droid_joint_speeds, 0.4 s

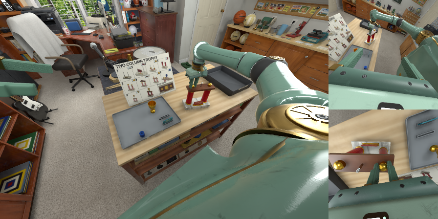R joints 75 68 -75 74 116 -102 47, 472 -525 188, 1 0 -100, 18 98 0, 23. L joints 75 38 -42 101 -81 88 -55, 428 58 488, -17 -92 -37, -98 12 15, 110. Torso joints 404. Camera 107 -44 618, 54 -38 -76, -58 -82 0

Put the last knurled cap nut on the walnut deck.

[0.09, 0.00, -0.13, -0.01, 0.02, 0.04, 1.96, 1.00, 0.00, 0.00, 0.00, 0.00, 0.00, 0.00, 0.00, 0.00, 0.000]
